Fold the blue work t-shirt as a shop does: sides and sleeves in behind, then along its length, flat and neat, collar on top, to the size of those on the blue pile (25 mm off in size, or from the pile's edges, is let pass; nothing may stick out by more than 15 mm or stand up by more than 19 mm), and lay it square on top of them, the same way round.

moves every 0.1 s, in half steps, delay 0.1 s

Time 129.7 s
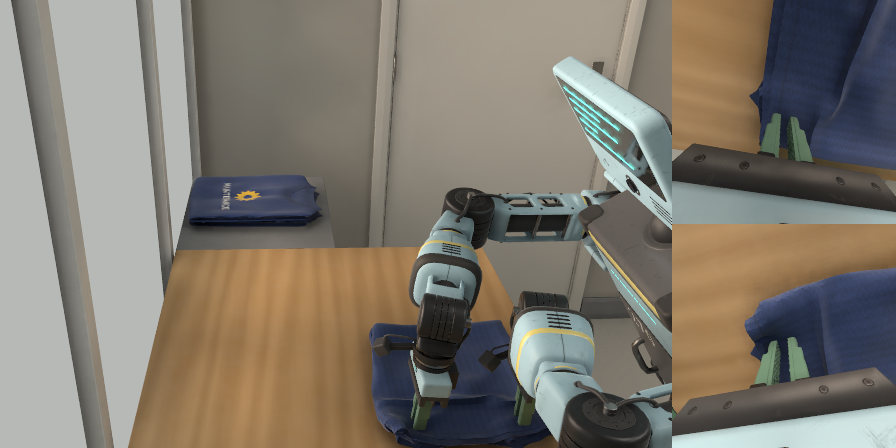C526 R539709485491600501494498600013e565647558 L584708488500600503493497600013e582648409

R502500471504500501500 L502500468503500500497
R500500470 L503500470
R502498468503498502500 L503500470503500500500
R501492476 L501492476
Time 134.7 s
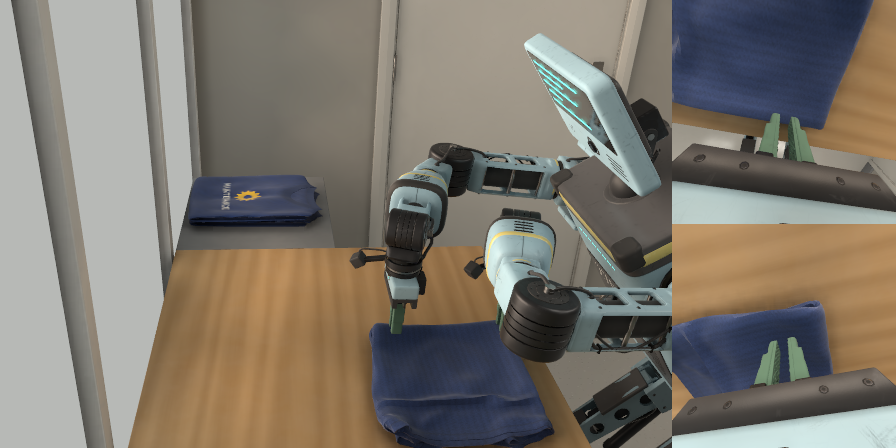C526 R532696542498600501494499600013e563642612 L586697546500600501494499600013e574640469

R486504545 L508506549
R486510542 L509512547
R488522531 L508526539500500500500
R490530523 L507534528
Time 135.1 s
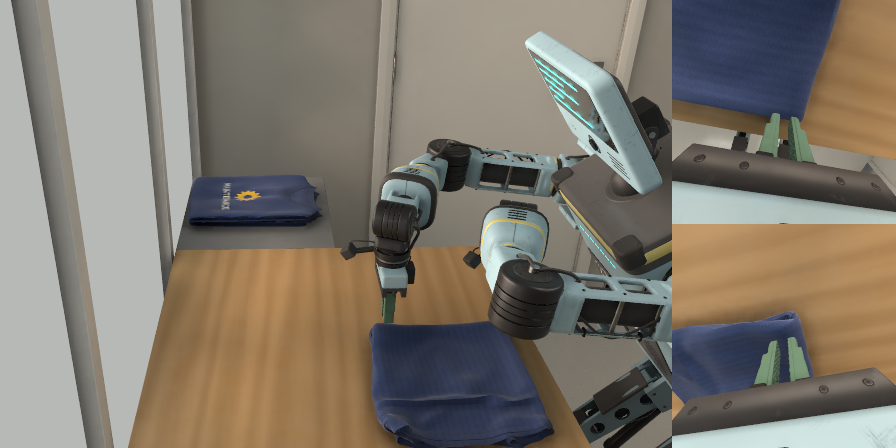C526 R528699551500600500493500600013e563644619 L588700557500600500494500600013e573641481

R495538514 L503538515
R499542504 L501536506
R500536500 L500528500
R498526499498500499500 L501520498500500500497
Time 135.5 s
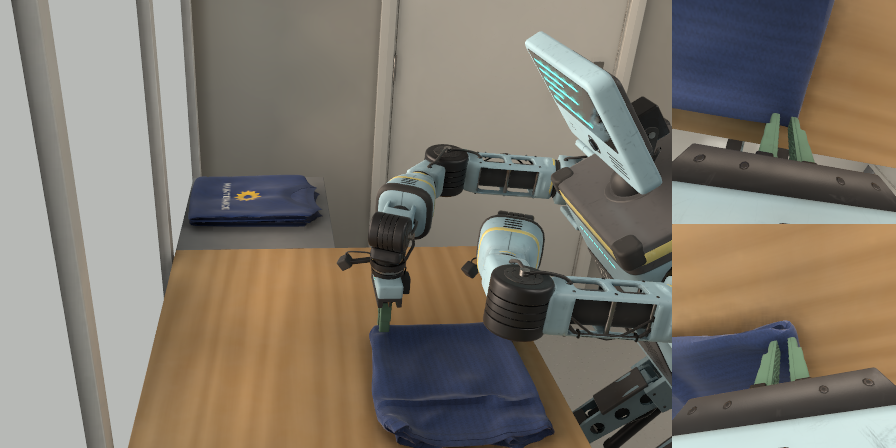C526 R528707552499600500493500600013e563648621 L588708558500600500493500600013e572646483

R500514500 L500510500
R500504500500500500500 L500504500
hold
hold
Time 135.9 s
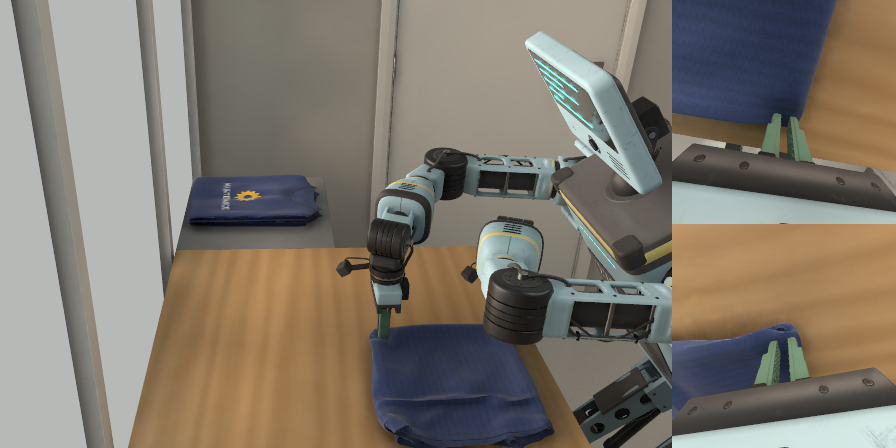C526 R528709552500600500493500600013e563649621 L588709558500600500493500600010e572646483

hold
L500500500500500500503
hold
hold
L500500500500500500497
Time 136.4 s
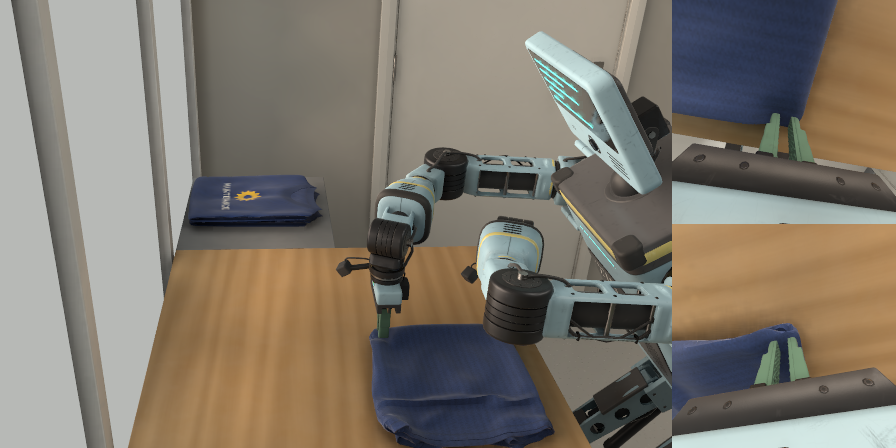C526 R528709552500600500493500600013e563649621 L588709558500600500493500600013e572646483

hold
R500506500 L500504500
R500510500 L500510500
R500512500 L500514500
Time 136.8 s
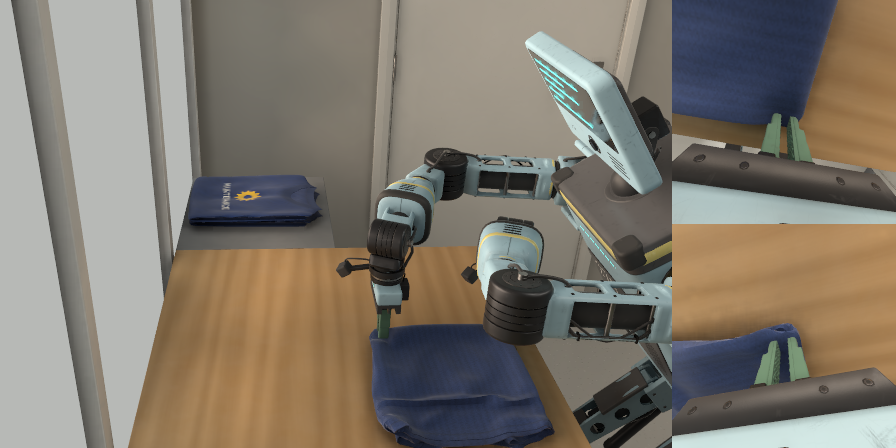C526 R528710552500600500493500600013e563650621 L588710558500600500493500600010e572647483

R500512500 L500514500
R500512500 L499514502
R500512500 L498514499500500500503
R500514500 L498514499
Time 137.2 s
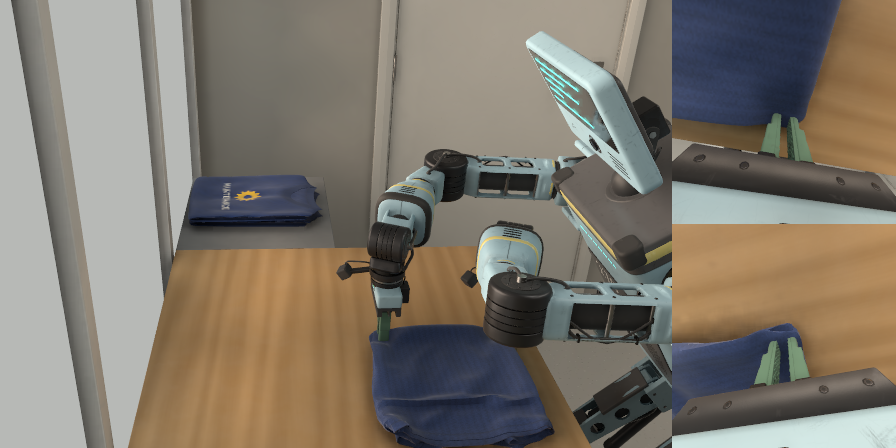C526 R528711552500600500493500600013e563650621 L588712558499600500493500600012e572648483

R499514502
R499516502
L500514500
R499518502
L498514499
hold
R499520502 L498516499
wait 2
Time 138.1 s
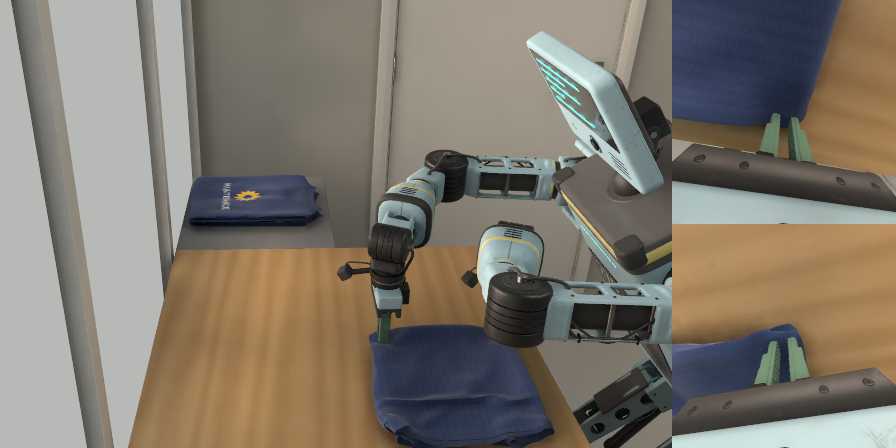C526 R528711552499600500493500600013e563651621 L588712559499600500493500600013e572648483

hold
R499502502 L498500499
R499484502 L498484499501500496500
R500460500501500498500 L498460499
R502438501501500498513 L500436497501500498509
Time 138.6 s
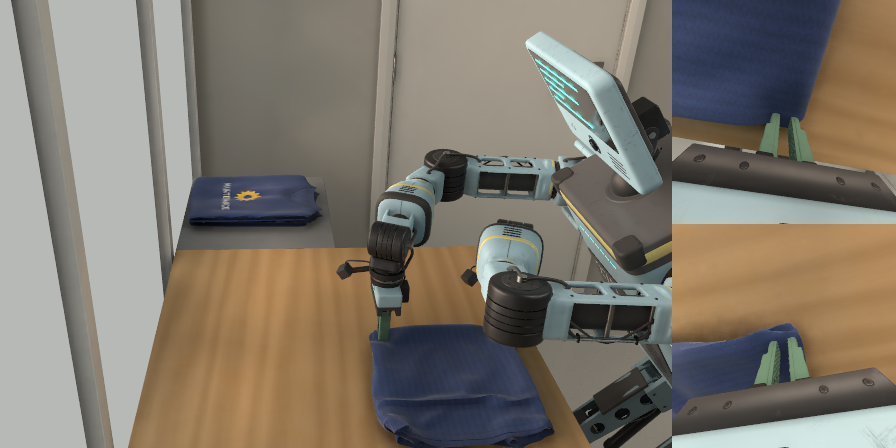C526 R527709552500600500493500600013e563648621 L588710558501600500493500600013e572646483

R505434504 L501430478
R507446508500500500518 L498438456498500499515
R508458509 L497450438
R510466513500500500507 L499458429500500500505
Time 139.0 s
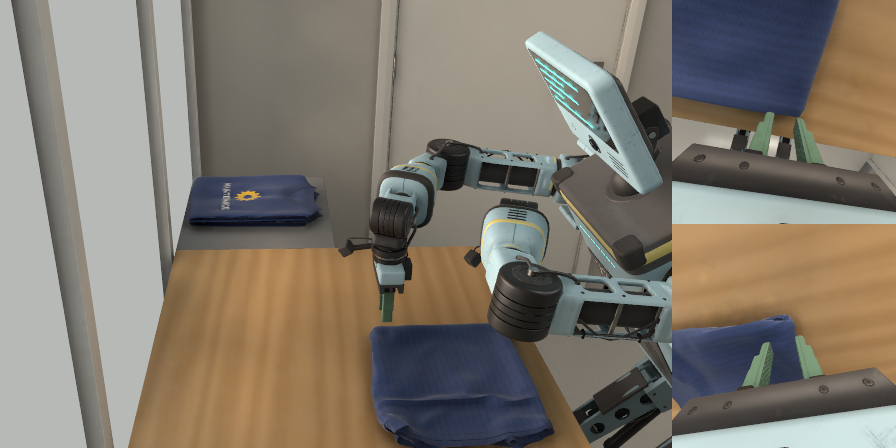C526 R529696553500600500493500600035e564642623 L588695552501600500493500600029e574639473

R515470514 L498462423
R515474514501500498507 L498466423500500500505
R512474514 L498468420
R515474514500500500508 L499468419498500499506
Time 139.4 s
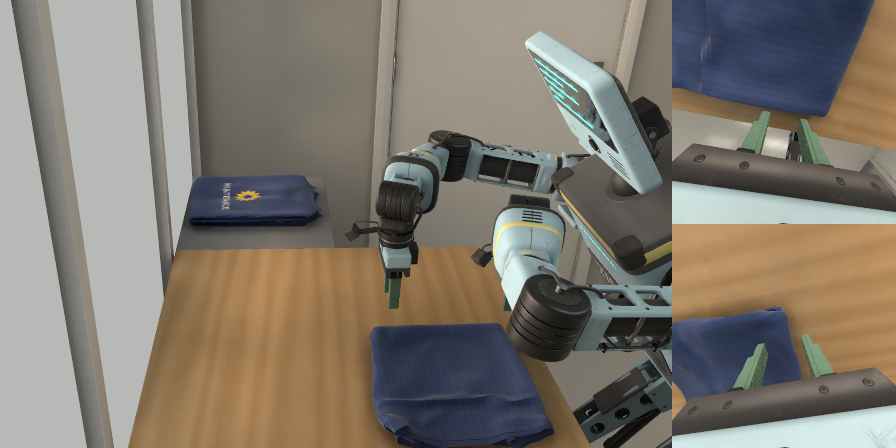C526 R532689556501600501493500600049e565639626 L588687535501600501493499600039e580637455

R516474515 L498470420
R515472517500500500510 L498472420498500499506e546492424
R516472515 L496472419e552492422
R518474516501500498509 L496472419500500500505e557496425
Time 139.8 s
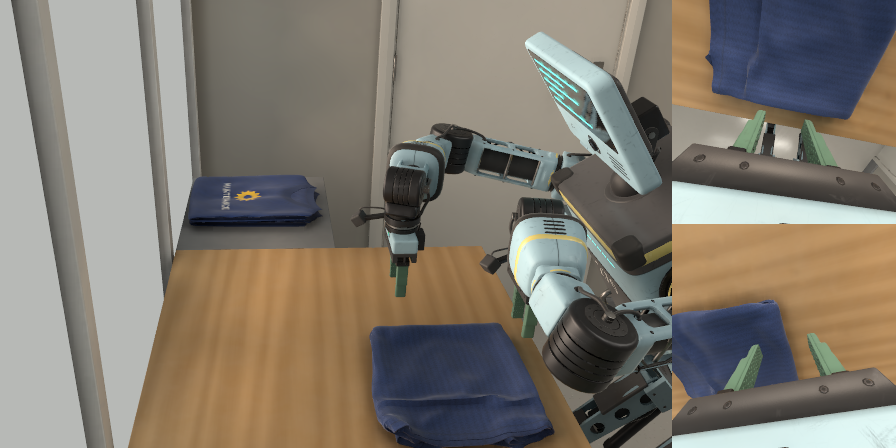C526 R535683560500600500493500600067e566637631 L588680517501600500494500600051e590635438

R518474516 L496474419
R518476516500500500509 L496478419498500499505
R519476517 L496480419
R519474517500500500508 L495480418498500499505
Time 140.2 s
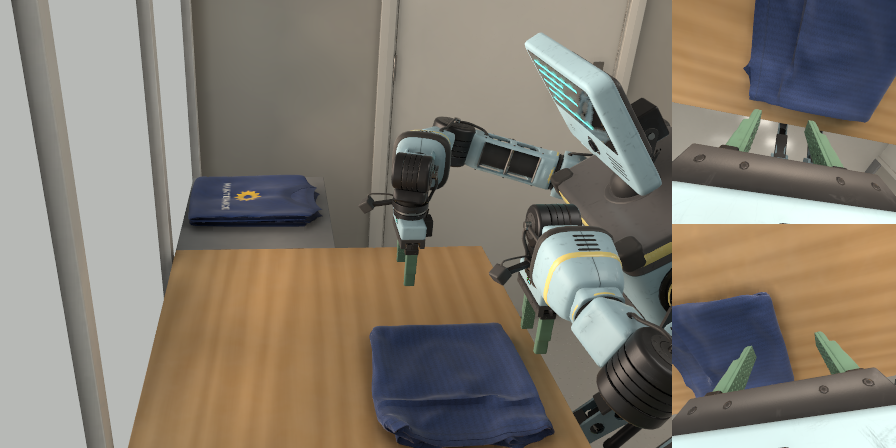C526 R539677564500600500493500600085e567634635 L587675499502600501494499600061e604637423

R518476519 L495480418
R520478520501500498507 L495482418499500502505
R521478519 L496482416
R519478517500502500507 L495484418498500499504
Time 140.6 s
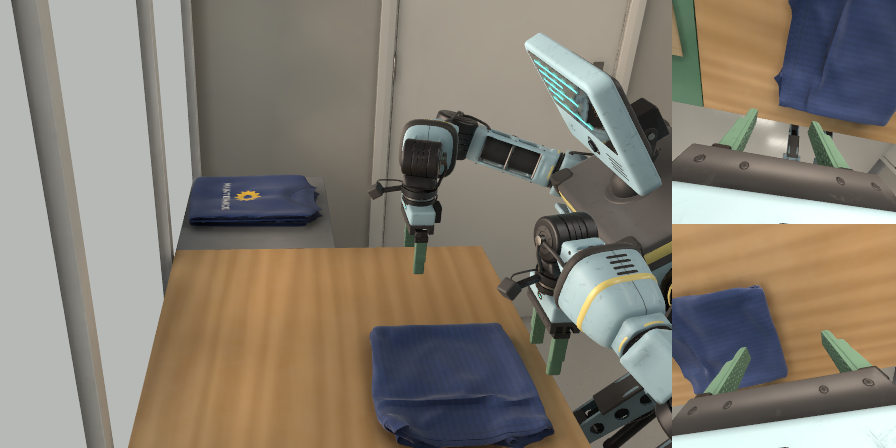C526 R543672568501600501493499600100e569632639 L586670480501600501494500600071e620640413

R519480517 L494486422
R517482518498500499503 L495488431
R515486514 L495490444
R510490510 L497492458
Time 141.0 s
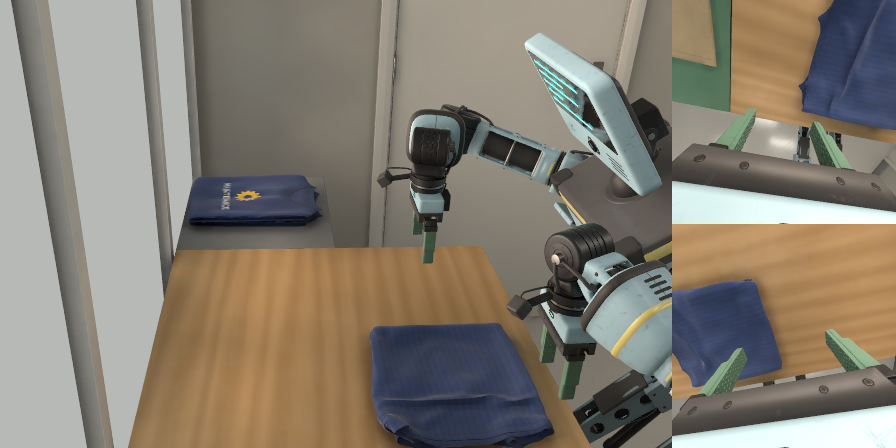C526 R547668572500600500494500600110e571630644 L585667464502600500494500600075e631642408

R505494504 L499496479
R502498501e504488501
Re501492498 Le504492501
R500500500 L500500500
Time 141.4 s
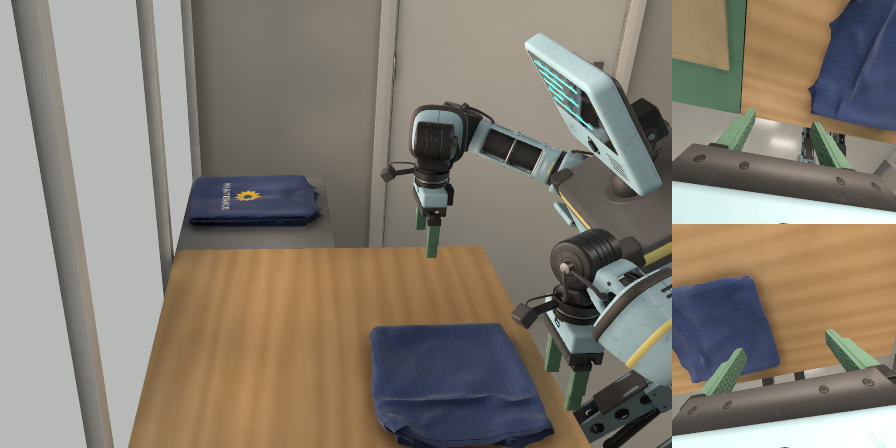C526 R548667573501600500494500600110e572629644 L585666460502600500494500600075e633642407

hold
hold
hold
hold
R503506487
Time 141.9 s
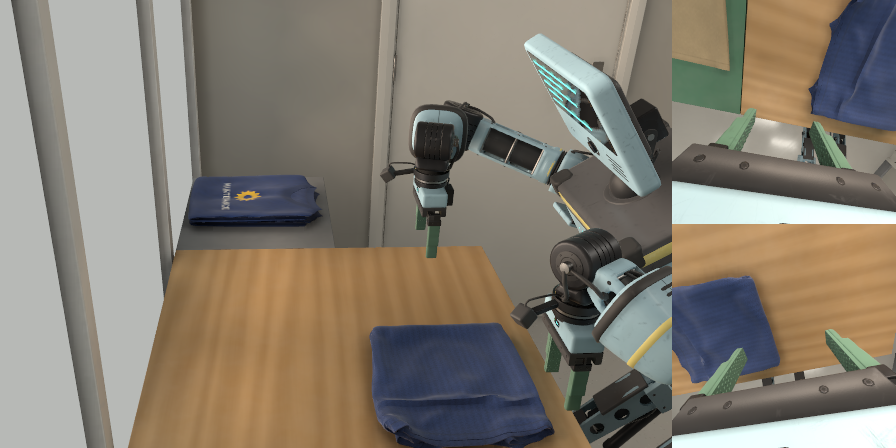C526 R548667572501600500494500600110e572629644 L585666460501600500494500600075e633642407

R506512472
R509518459
R512522449
R513526440
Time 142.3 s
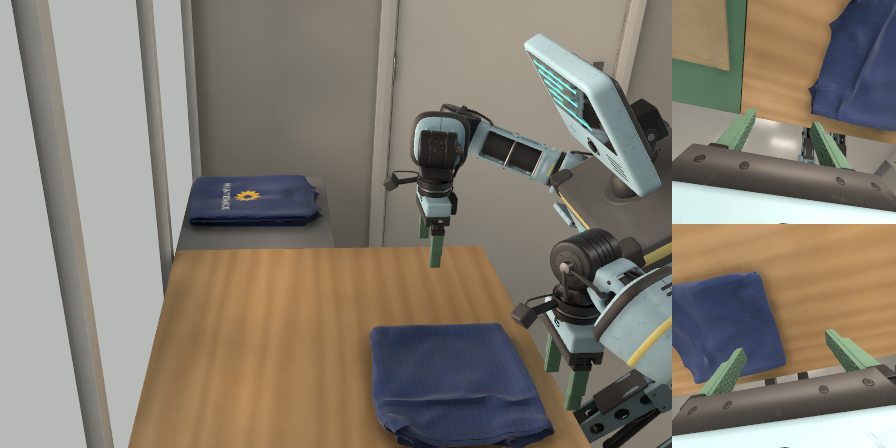C526 R550670564501600500494500600110e569630637 L585666460501600500494500600075e633642407

R514528435
R515532434
R515532434e488502443
R515532438
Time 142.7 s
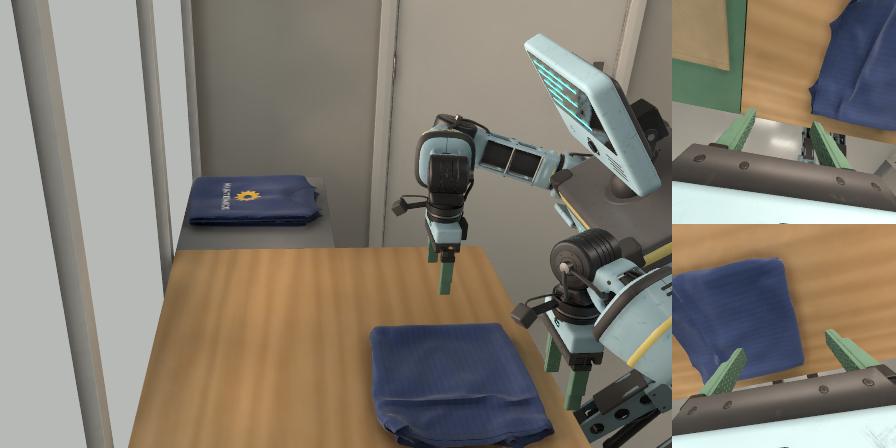C526 R554678548501600500494500600110e566631625 L585666460502600500494500600075e633642407

R515534438500500503500
R513540440
R514542443
R514548445
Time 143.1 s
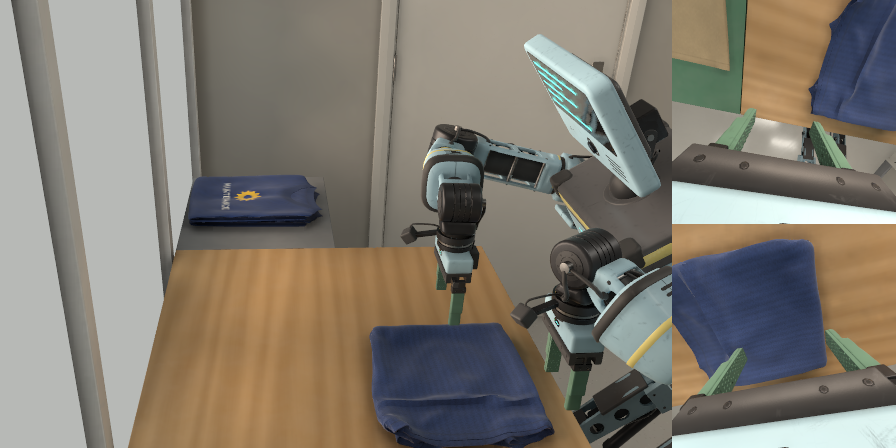C526 R557686536500600501494499600110e564635613 L585666460501600500494500600075e633642407

R513552450
R512556454
R510556460
R506560472
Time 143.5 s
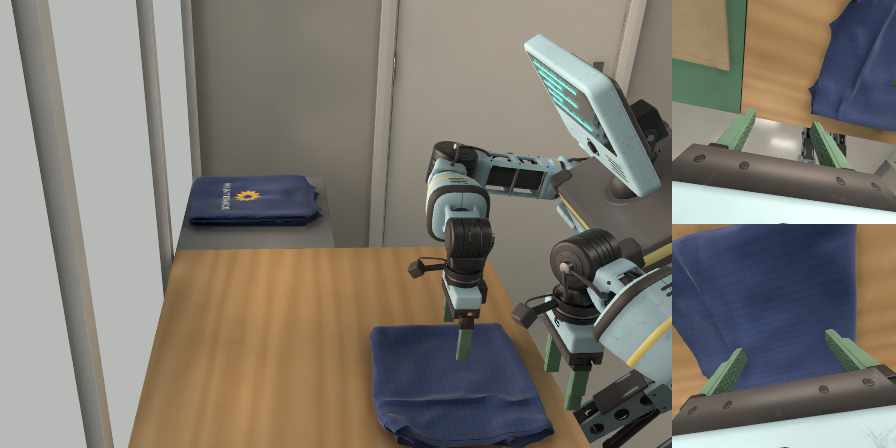C526 R560698526500600501494499600110e564641603 L585666460501600500494500600075e633642407

R504558485
R502548494
R501536498
R500518500
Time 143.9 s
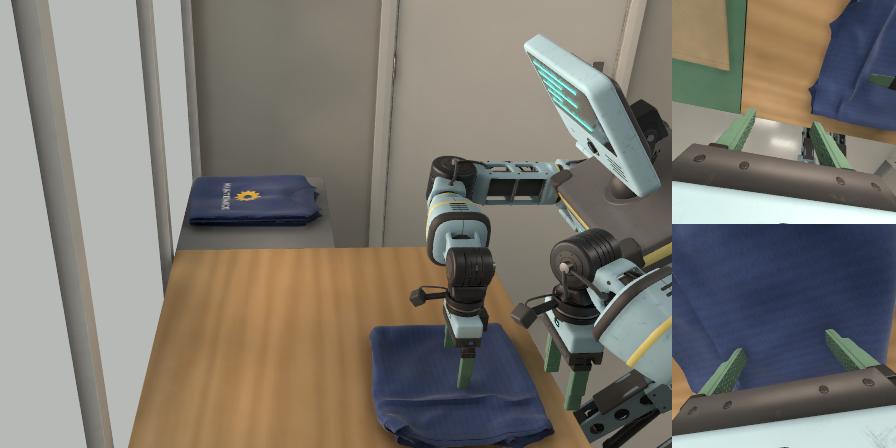C526 R561708524500600501494499600110e564647600 L585666460501600500494500600075e633642407

hold
hold
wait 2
R500502500
R500504500
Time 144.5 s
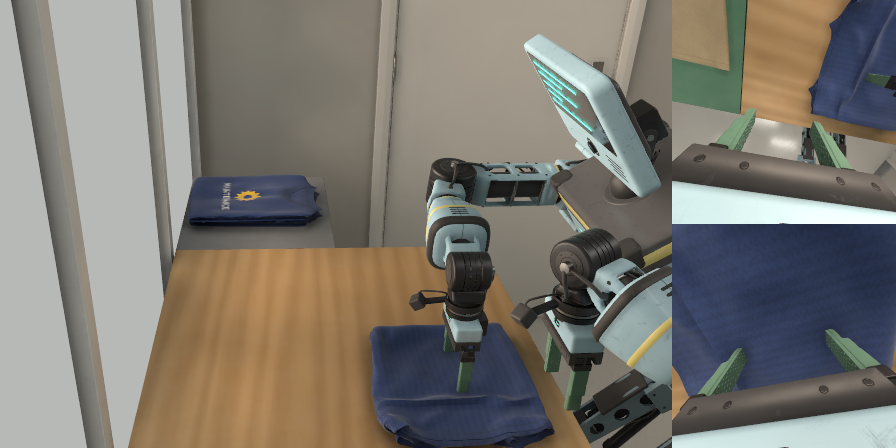C526 R561709524500600501494499600110e564648601 L585666460501600500494500600075e633642407

R500506500
R500506500
R500506500
R500506500
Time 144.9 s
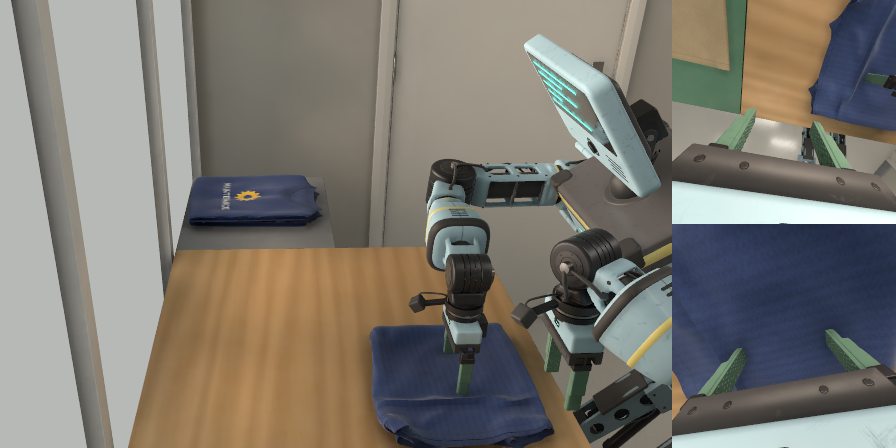C526 R561711524500600501494499600110e564648600 L585666460501600500494500600075e633642407

R500506500
hold
R500504500
hold
hold
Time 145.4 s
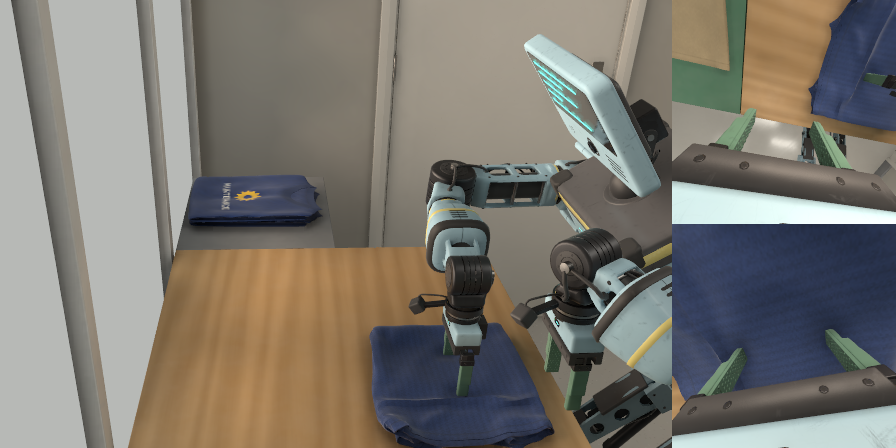C526 R561711524500600500494500600110e564649600 L585666460501600500494500600075e633642407

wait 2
R500504500
R500506500
hold
R499506502
R496506505500504500500
R494506508500512500500
R490506513501516498500
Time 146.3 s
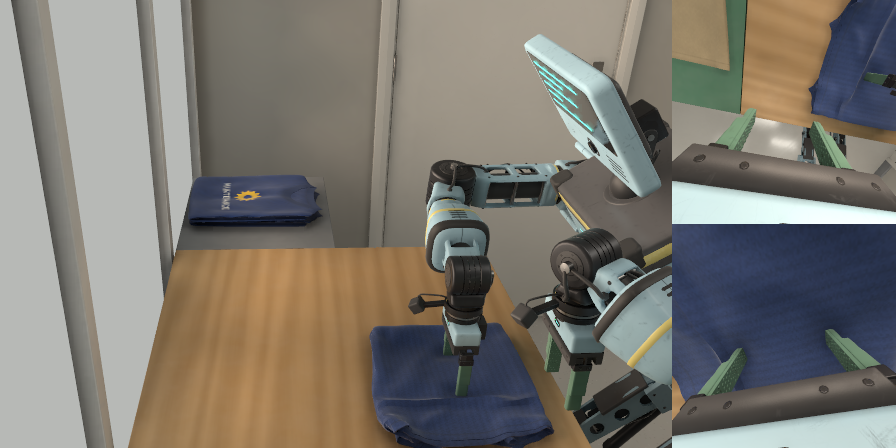C526 R560711524499600500498500600110e563649601 L585666460501600500494500600075e633642407

R488506516501520498500
R486506515500522500500
R486506515500522500500
R488506516500522500500
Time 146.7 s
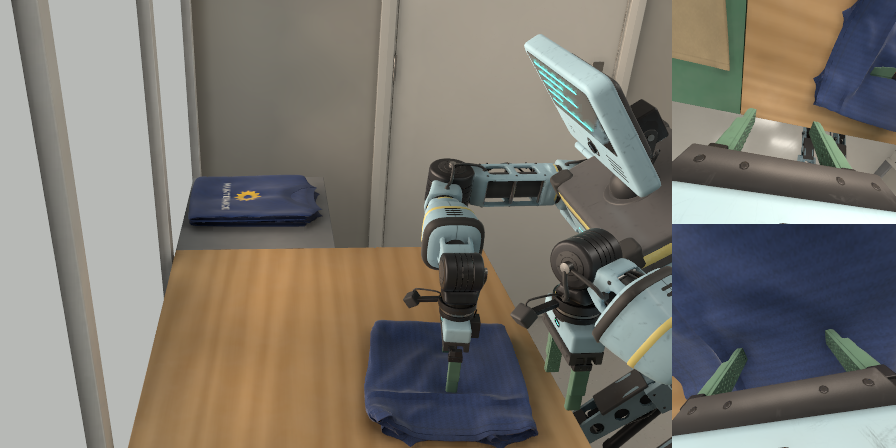C526 R557711527500600500512500599110e563649604 L585666460501600500494500600075e633642407

R488506516500524500500
R489506517500524500500
R489506517501522498500
R489506517501522498500
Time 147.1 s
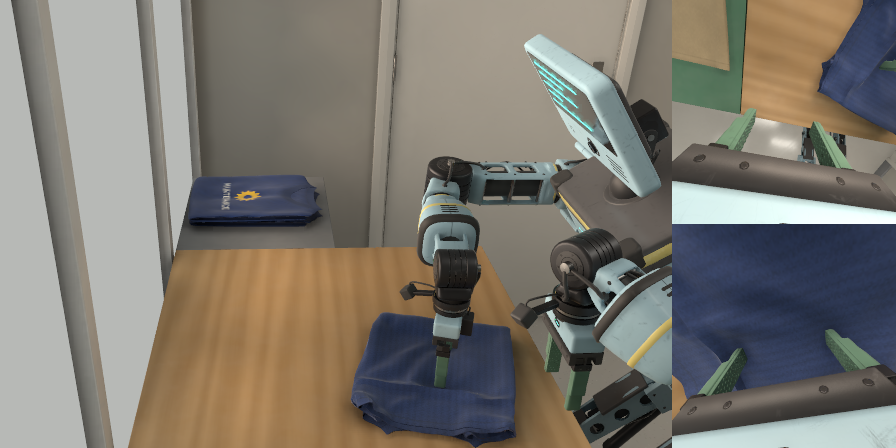C526 R555711530500600500528500596110e563649607 L585666460501600500494500600075e633642407

R491506516500524500500
R492508517500524500500
R492506517500524500500
R494506518502522501500
